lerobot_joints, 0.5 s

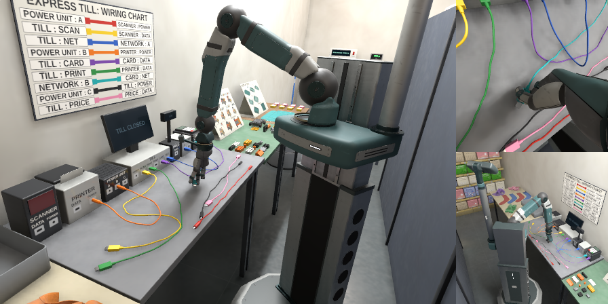R joints 54 53 119 9 68, 313 -289 831, 32 51 -80, -43 -67 -60, 0, tips 50 50 113, 21 45 119, 5 37 70. Torso joints 752. Base. Camera 757 590 1343, -51 -78 -36, -85 53 5
{"j1.pos": 54.3, "j2.pos": 52.6, "j3.pos": 119.0, "j4.pos": 8.5, "j5.pos": 67.9, "grip.pos": 0, "thumb_x.pos": 49.8, "thumb_y.pos": 49.6, "thumb_z.pos": 113.0, "index_x.pos": 20.8, "index_y.pos": 44.6, "index_z.pos": 119.4, "middle_x.pos": 5.4, "middle_y.pos": 36.6, "middle_z.pos": 70.3, "t1.pos": 751.7, "forward.pos": 0.0, "left.pos": 0.0, "turn_left.pos": 0.0}

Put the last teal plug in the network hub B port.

{"j1.pos": 56.7, "j2.pos": 51.4, "j3.pos": 122.8, "j4.pos": 5.6, "j5.pos": 64.6, "grip.pos": 0, "thumb_x.pos": 45.1, "thumb_y.pos": 49.3, "thumb_z.pos": 114.5, "index_x.pos": 20.3, "index_y.pos": 44.8, "index_z.pos": 119.5, "middle_x.pos": 5.2, "middle_y.pos": 36.7, "middle_z.pos": 70.3, "t1.pos": 751.7, "forward.pos": 0.2, "left.pos": 0.0, "turn_left.pos": 0.0}
